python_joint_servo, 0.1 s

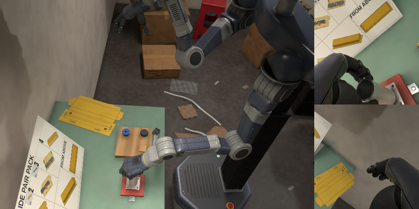R joints -34 75 27 91 -41 -115 -17, 541 -116 519, 0 0 -100, 100 0 0, 96, tips 15 -12 123, 21 106 124, 4 106 125, -13 107 122, -28 104 102. L joints 33 17 -22 83 14 -62 -13, 538 288 121, 0 0 -100, -100 2 0, 31, tips 15 -24 124, 24 -70 125, 6 -69 125, -10 -42 57, -22 -41 51. Torso joints 740. Base. Camera 546 842 1173, -9 -66 -75, -100 6 7
right.servo_j([-0.594, 1.303, 0.476, 1.593, -0.714, -2.013, -0.293])
right.gripper.move(0.096)
right.move_thumb(0.015, -0.012, 0.123)
right.move_index(0.021, 0.106, 0.124)
right.move_middle(0.004, 0.106, 0.125)
right.move_ring(-0.013, 0.107, 0.122)
right.move_little(-0.028, 0.104, 0.102)
left.servo_j([0.569, 0.289, -0.386, 1.446, 0.245, -1.081, -0.233])
left.gripper.move(0.031)
left.move_thumb(0.015, -0.024, 0.124)
left.move_index(0.024, -0.070, 0.125)
left.move_middle(0.006, -0.069, 0.125)
left.move_ring(-0.010, -0.042, 0.057)
left.move_little(-0.022, -0.041, 0.051)
torso.move(0.740)
base.move(0.000, 0.000, 0.000)

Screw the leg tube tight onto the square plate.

right.servo_j([-0.594, 1.303, 0.475, 1.593, -0.715, -2.013, -0.292])
left.servo_j([0.653, 0.398, -0.401, 1.312, 0.591, -1.200, -0.785])
left.gripper.move(0.016)
left.move_thumb(0.015, -0.038, 0.121)
left.move_index(0.023, -0.061, 0.123)
left.move_middle(0.006, -0.063, 0.123)
left.move_ring(-0.010, -0.042, 0.056)
left.move_little(-0.021, -0.041, 0.051)
